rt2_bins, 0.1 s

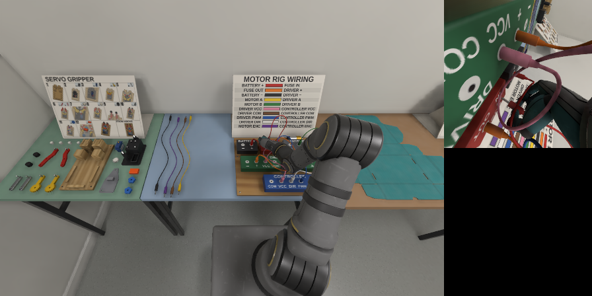R 557 -53 77, 83 -29 -48, 37 93 9, 0, tips 16 29 90, 16 47 92, 5 38 53. Base. Head 0 52. Camera 15 158 702, 62 0 -79, 0 -100 0

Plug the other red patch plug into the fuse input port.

0 128 128 128 128 128 128 255 128 128 128 128 128 128 128 128 128 128 128 128 128 128
